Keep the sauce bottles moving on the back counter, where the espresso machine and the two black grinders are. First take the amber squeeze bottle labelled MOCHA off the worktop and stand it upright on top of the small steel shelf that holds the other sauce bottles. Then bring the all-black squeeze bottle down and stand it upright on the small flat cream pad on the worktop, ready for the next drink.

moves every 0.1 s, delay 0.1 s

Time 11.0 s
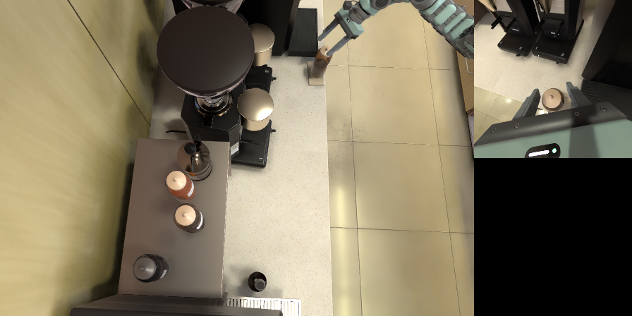C574 R586792452446579472454500589063e675753470

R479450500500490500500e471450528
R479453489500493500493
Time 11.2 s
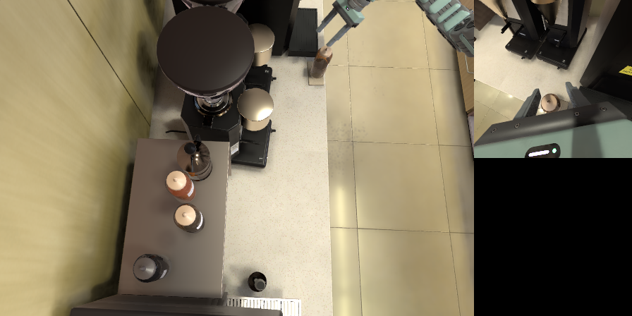C574 R582781454449579467446500584056e668743477

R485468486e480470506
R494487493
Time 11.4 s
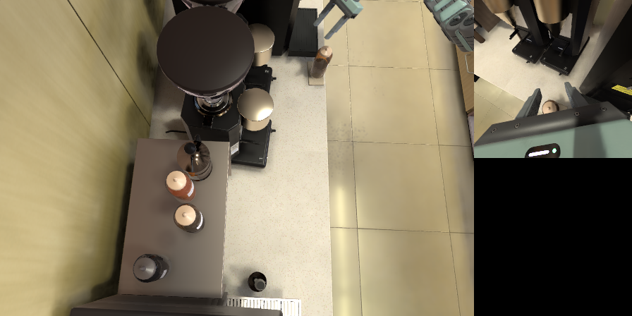C574 R578771451450579465442500582056e663736478

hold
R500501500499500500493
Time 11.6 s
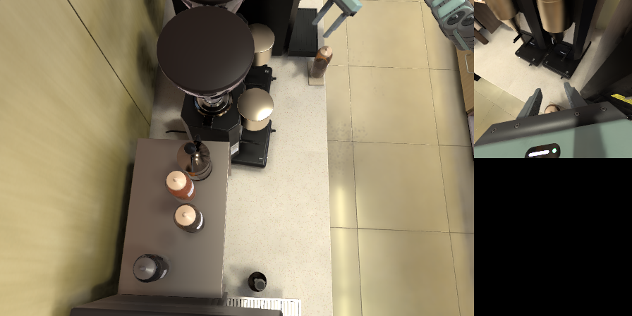C574 R577770450450580465442500582050e663735478

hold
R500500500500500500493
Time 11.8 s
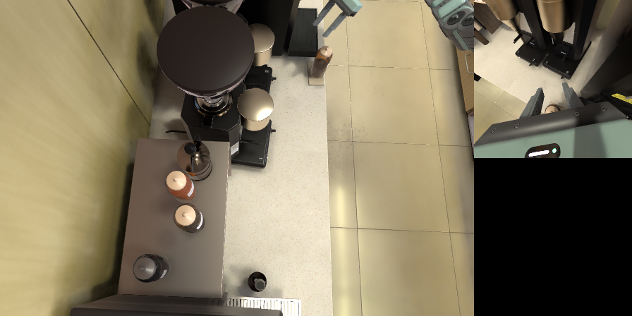C574 R577770450450579465442500582043e663735478

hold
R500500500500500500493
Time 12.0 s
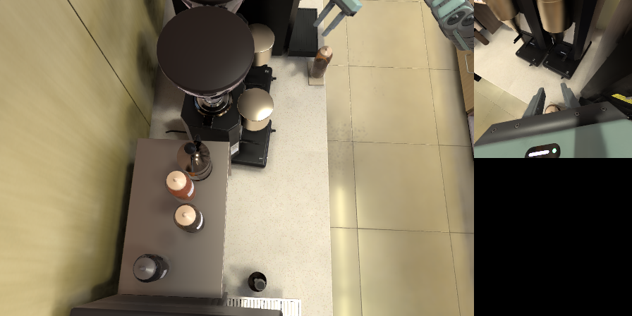C574 R577770450450579465442500582035e663735478

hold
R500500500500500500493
